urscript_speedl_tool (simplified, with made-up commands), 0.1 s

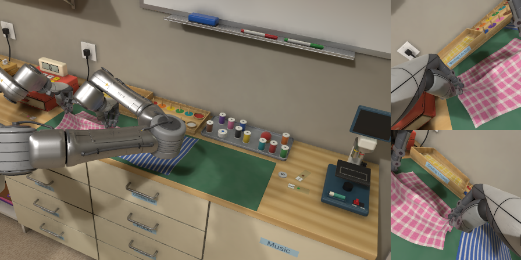R -286 786 1167, 4 99 11, 30 -12 95, 0, tips 17 41 134, 26 51 135, 9 52 136, -11 51 132. L -465 786 1255, 6 99 10, -50 12 -86, 0, tips 17 -44 135, 27 -54 136, 5 -54 135, -11 -51 131. Base. Camera 851, 4 56 83, 100 -7 0

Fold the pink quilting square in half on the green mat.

right: speedl(in_tool([0.006, 0.003, -0.021, -0.07, 0.01, 0.00]), a=5)
right: rq_move(255)
right: set_thumb([0.000, 0.000, 0.000])
right: set_index([0.000, 0.000, 0.000])
right: set_middle([0.000, 0.000, 0.000])
right: set_ring([0.000, 0.000, 0.000])
left: speedl(in_tool([0.003, -0.003, -0.021, 0.00, 0.00, 0.00]), a=5)
left: rq_move(255)
left: set_thumb([0.000, 0.000, 0.000])
left: set_index([0.000, 0.000, 0.000])
left: set_middle([0.000, 0.000, 0.000])
left: set_ring([0.000, 0.000, 0.000])
set_base([0.000, 0.000, 0.00])
